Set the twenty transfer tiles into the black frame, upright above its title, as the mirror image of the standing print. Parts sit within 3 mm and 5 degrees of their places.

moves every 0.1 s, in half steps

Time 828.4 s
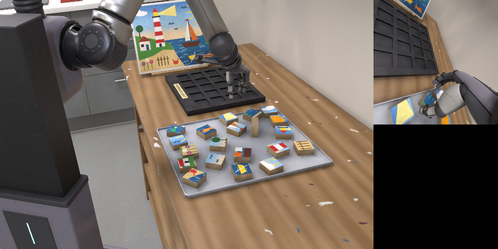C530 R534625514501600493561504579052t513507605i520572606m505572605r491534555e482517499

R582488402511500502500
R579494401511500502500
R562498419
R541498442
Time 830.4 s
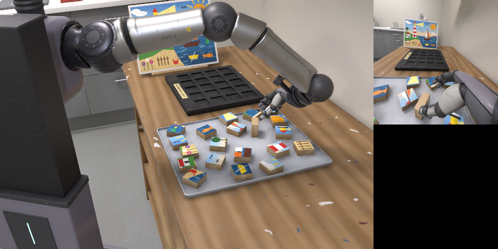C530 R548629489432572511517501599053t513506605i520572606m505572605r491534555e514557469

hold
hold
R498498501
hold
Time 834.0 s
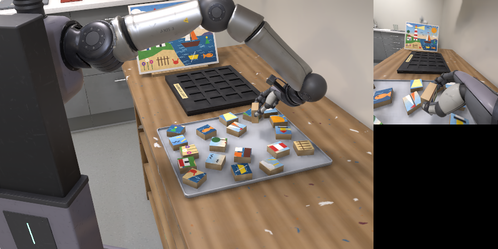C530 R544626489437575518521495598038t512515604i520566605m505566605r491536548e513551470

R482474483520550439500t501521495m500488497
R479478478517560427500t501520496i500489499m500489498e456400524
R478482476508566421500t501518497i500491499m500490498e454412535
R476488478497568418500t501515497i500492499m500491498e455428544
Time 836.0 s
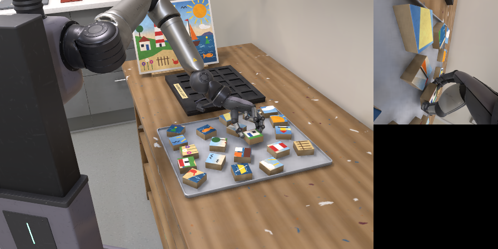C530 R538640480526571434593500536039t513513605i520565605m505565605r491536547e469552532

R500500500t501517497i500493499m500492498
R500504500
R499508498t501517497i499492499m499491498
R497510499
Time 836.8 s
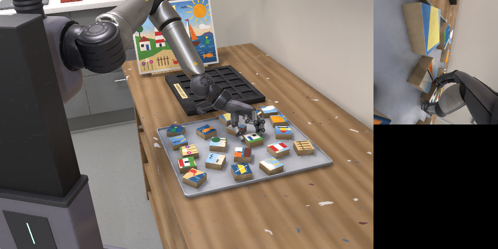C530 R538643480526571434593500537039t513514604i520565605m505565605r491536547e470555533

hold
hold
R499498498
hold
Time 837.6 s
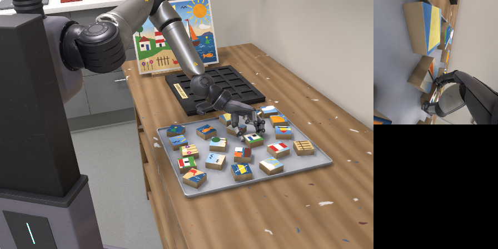C530 R538643480526571434593500536039t512514604i520565605m505565605r491536547e470556533

Rt501510499i500495500m500495499
Rt500502500i500499500m500499500
Rt500499500i500501500m500501500
Rt500498500i500503500m500502500
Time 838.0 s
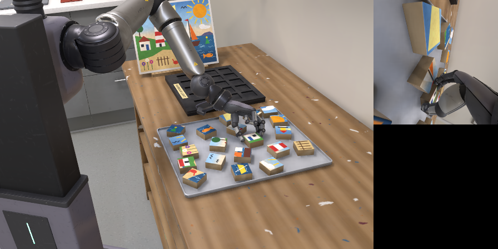C530 R538643480526571434593500536042t512512605i520567605m505567605r491536547e470555533

Rt500497500i500504500m500504500
Rt500494500i500505500m500506500r500499501
Rm500504500r500499504
Rt501497500r500498505
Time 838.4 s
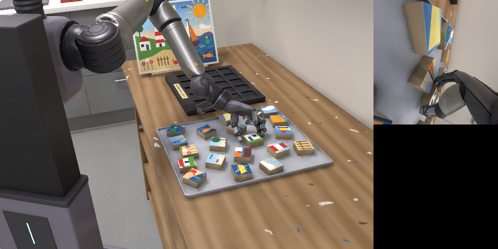C530 R538643480526571434593500537052t512507605i520572605m505572605r491535550e470556533

Rr500498505
Rm501500500r500499504
Rr500500503
Rr500500502
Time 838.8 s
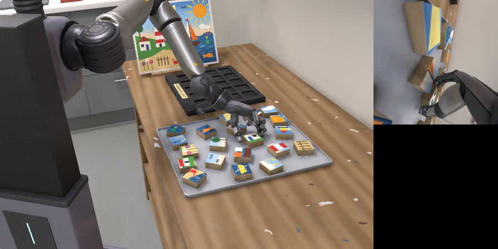C530 R538643480526571434593500537053t513506605i520572605m506572605r491534554e470556533

R497494502
R494488506
R493472512
R490446518
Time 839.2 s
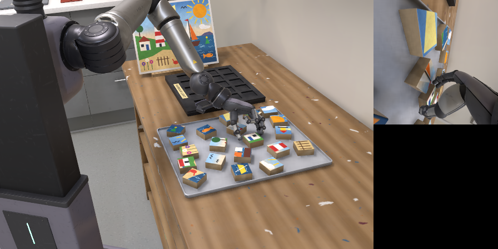C530 R538642480526571434593500537053t513506605i520572605m506572605r491534555e469554533

R490432521
R491446515
hold
hold
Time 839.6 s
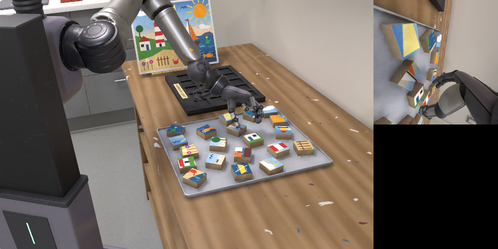C530 R537633483526571434593500536053t513506605i520572605m506572605r491534555e463547532

hold
hold
R499484496511500502500
R502472489524500508500
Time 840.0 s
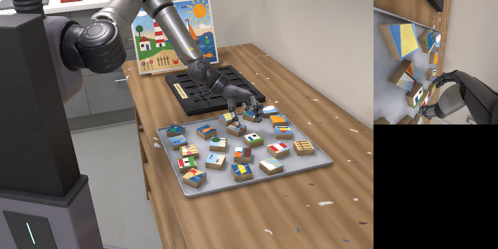C530 R537632483525573436593500537053t513506605i520572605m506572605r491534555e464546532

R509468477547502517500
R513474468570502526500e637342296
R512490464585500531500e641364239
R509506463591500534500e619412217
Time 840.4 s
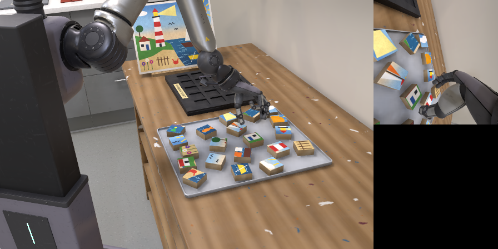C530 R540629479513593467594499535053t513506605i520572605m506572605r491534555e483522505

R504522469579498530500e589466256
R500530478560498523500e563506321
R497528488536498515500e538518394
hold
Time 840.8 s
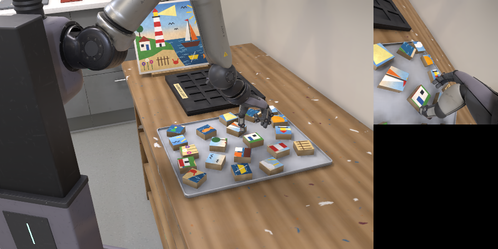C530 R540633476501600499594499535053t513506605i520572605m506572605r491534555e495519472

hold
hold
hold
hold
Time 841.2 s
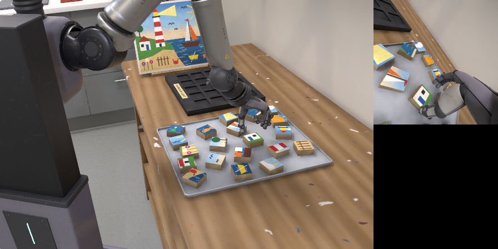C530 R540634476500600500593500535053t513506605i520572605m506572605r491534555e496520470

R498516501500498500500e513516513
R498532501e526530526
R498542501e531538533
R499538503e529538529
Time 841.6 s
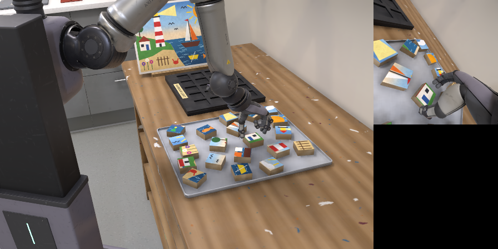C530 R540638476500600500593500536053t513506605i520572605m506572605r491534555e499523473

R498528501e520530523
R498518501e513522520
R497510499
hold
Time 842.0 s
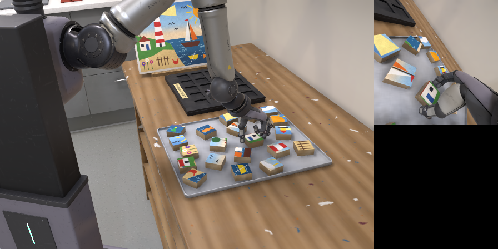C530 R540642476500600500593500536053t513506605i520572605m506572605r491534555e501527477

hold
hold
R498500501t500504500i500496500m500496500
R498502501t500505500m500495500e502506511
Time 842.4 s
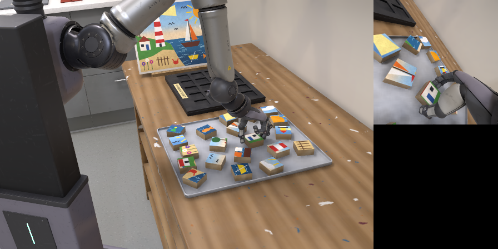C530 R540642476500600500593500536049t513508605i520570605m506570605r491534555e502527477

Ri500496500m500495500e503506512
Rt500504500i500495500m500495500
R498494501t500504500i500495500
R498488501t499500500i500499500m500499500e493494512
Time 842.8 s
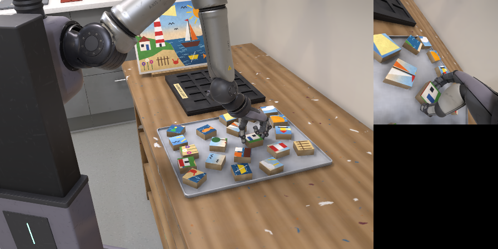C530 R540642476500600500593500536042t513511605i520565606m506565605r491534555e502528479

R500472500t501516497i500493499m499493498r500500499e483482514
R498456501t503532491i499486497m499485495r500500498e470470524
R494442516498510501500t504539486i498481495m499481493e455460541
R487438535498524501500t503532490i498484496m500484495r500500498e439454561
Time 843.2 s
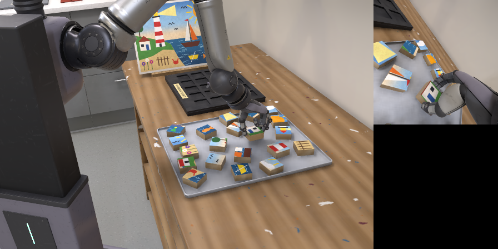C530 R539635477500600500594500534038t513514604i519565605m505565605r492534553e498524482

R480444568497548502500t502529492i499484497r500500498e417462604
R469456599495572503500t501523495i500488498m500488497r500500498e390480646
R461472623493590504500t501517497i500491499m500491498r500500498
R452486639494602506500t500512498i499493499m500493499r500500498
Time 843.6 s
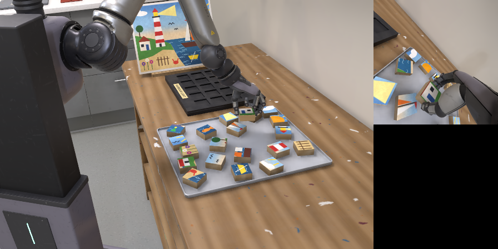C530 R536628492498600497600502495039t513513605i520565605m506565605r492534551e482519503

R446496645495606508500t500509498i499495499m500494499r500500498
R444502649498608508500t500507499i499496499m499495499r500501498
R444504649501608509500m499496499e377600601
R444506649502608511500t501512499i500495500m500494499r500501499e423598572
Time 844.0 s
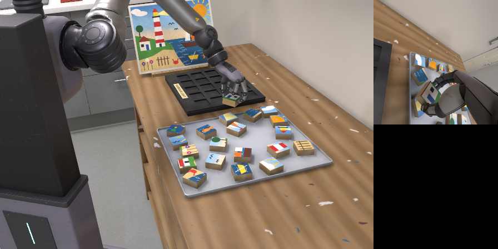C530 R528628516493600499579505439040t513512604i520564605m505564605r491535549e457532527

R445508643502606511500t502518497i500492499m500491498r500501499e467588548
R449510631501598509500t502522496i499490499m500490498
R459514603500580507500t501520496r500501499
R472514571501558504500t501518497i499491499
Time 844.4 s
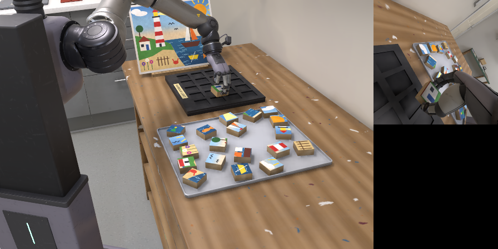C530 R521630535489599504543508410039t513513604i520564605m505564606r491536548e453546534

R485510539501534504500t501516498i499492499m500491498
R494504516501516502500t501514498i500493499m500492498
Rt501513498i500494499m500494498
Rt501511498i500495499
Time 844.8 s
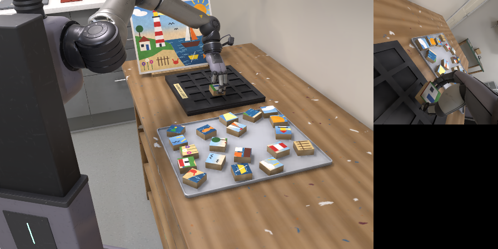C530 R519632540488599506528509405039t513512605i520564606m506564605r491536547e455549535

Rt500510499i499496499m500495499
hold
Rt501515498i499494499m499493498
Rt501517497i499492499m499492498
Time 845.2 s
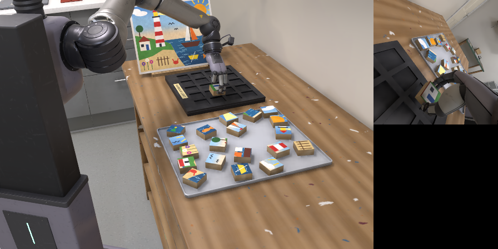C530 R519632540488599506529509405039t513512605i520564605m505564605r491536547e455549535

R498496497
hold
Rm500492498
hold
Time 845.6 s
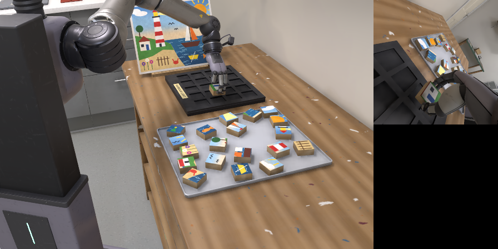C530 R519632540488599506529509405039t513513604i519564605m505564605r491536547e455549535

R499498498t501515498i500493499
hold
hold
R497516499t500514498m500493498
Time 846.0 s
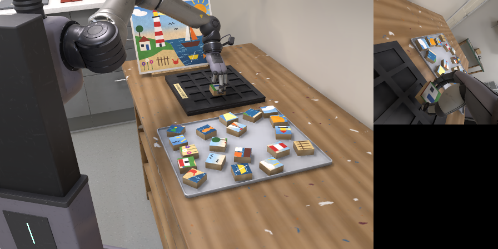C530 R519632540488599506529509405039t513512605i520564605m505564605r491536547e455549535

R498532501501498502500
R498538501t500513498i499494499
R500532500
R501520497500498500500
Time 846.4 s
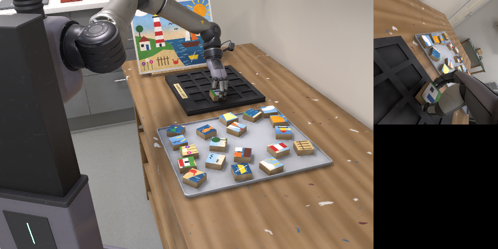C530 R519638540487599506529510405039t513512605i519564605m505564605r491536547e457552535

R501510497
R503504498498500497500t501515497i500493499
R504502495497500492500
R499504498492500484500
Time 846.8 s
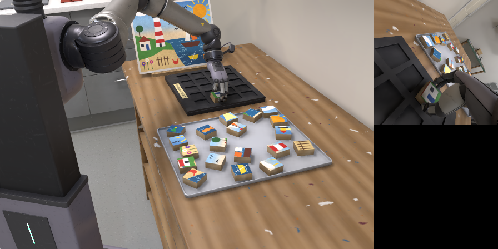C530 R520639540490599505530508405039t513512604i520564605m505564605r491536547e457553536

R494508502488500477500t501516498m500492498
R492508503490500480500t501517497i499493499
Rt501518497
Rt501517497
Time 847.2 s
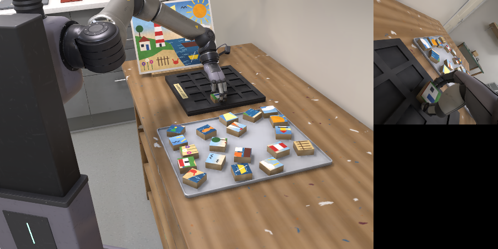C530 R520640540499600500530500405039t513512604i520564605m506564605r491536547e453557537

hold
hold
hold
R496498501t500512499i500495500m500494499
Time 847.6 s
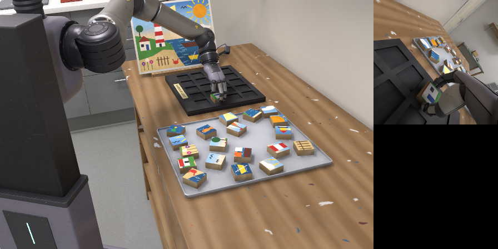C530 R520640540499600500530500405039t513512604i520564605m506564605r491536547e452557537

R494498502t500504500i500498500m500498500
R494494502t500499500i500501500m500501500
R495488503t500498500i500502500m500502500
R497474502t500497500i500503500m500503500
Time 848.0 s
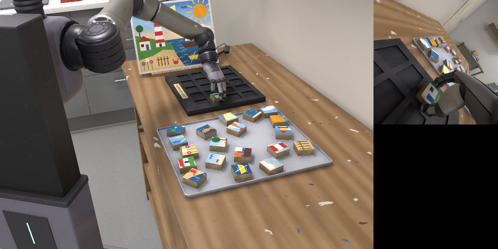C530 R519640540499600500530500405043t513511605i520566605m506566605r491536547e452557537

R498460497499502498500t500496500i500504500m500504500
R495450482499504498500i500504500m500505500r500499503
R494450458500508500500r500499504e493454490
R490456423500516500500t500499500r500499504e497442485
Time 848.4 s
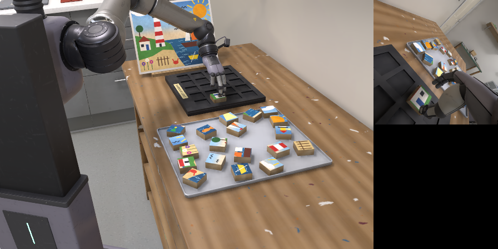C530 R519633538500600500529500404051t513507605i520570606m506571605r492535550e450552536

R488466386500524500500t500501500r500499504
R486478357500530500500t500501500r500499504
R482486340500534500500
R481492331500536500500
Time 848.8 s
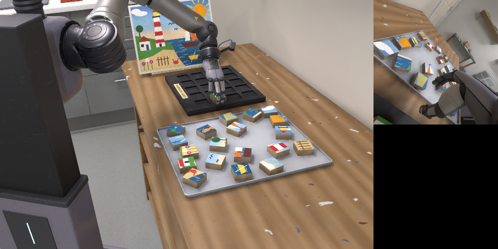C530 R517629515500600501512501401051t513508605i520571606m506571605r492534555e451543533

R481496328499536498500r500500501
R480498329499536498500
R480498329497536499500
R481500331498536501500
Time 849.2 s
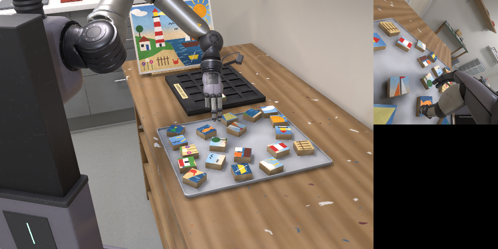C530 R515628487500600500491500400051t513508605i520571606m506571605r492534555e458538530

R481504331498536501500
R481510336500536500500
R481516346499534498500
R484522377499526498500
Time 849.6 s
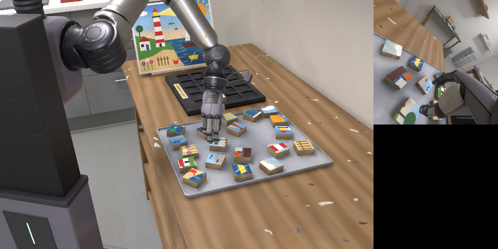C530 R512630461500600501472501404051t513508605i520571606m506571605r492534555e474536523

R487526411497518499500
R493520449497510499500
hold
hold
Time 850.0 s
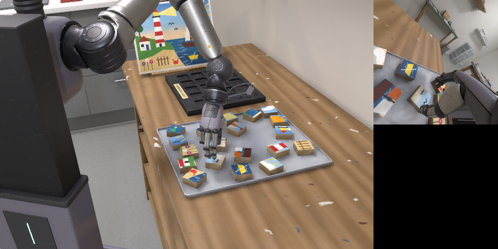C530 R511634452500600500466500406051t513508605i520571606m506571605r492534555e484538518

hold
hold
hold
hold
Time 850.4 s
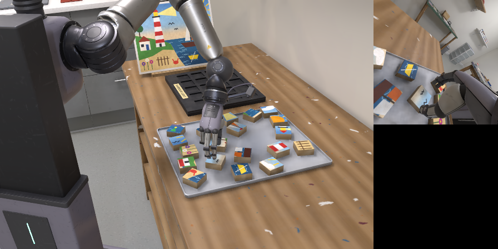C530 R511634452500600500466500406051t513508605i520571606m506571605r492534555e484539518

R498500501
hold
hold
R499516503
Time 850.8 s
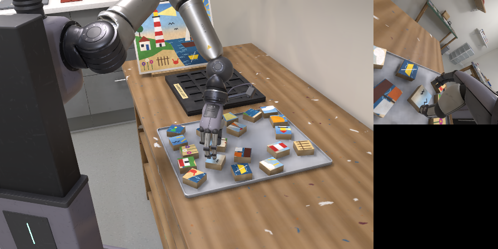C530 R511634452500600500466500406051t513508605i520571606m506571605r492534555e484539519

R499532503
R499542503
R498538501502502499500
R498530501
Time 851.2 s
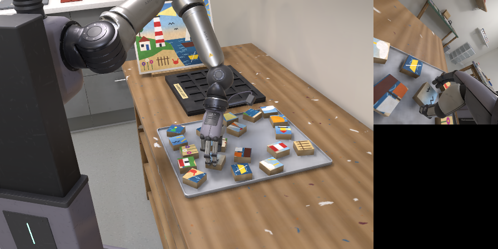C530 R511640453500600500466500406051t513508605i520571606m506571605r492534555e487543518

R500520500
R500510500500500500500
hold
hold
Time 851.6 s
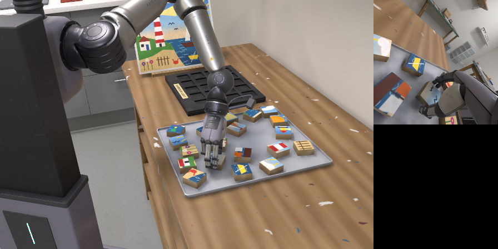C530 R512642453500600500465500406051t513508605i520571606m506571605r492534555e488544518

hold
R497500499t500504500i500496500m500496500
Rt500505500i500495500m500495500
R497502499t500505500m500495500
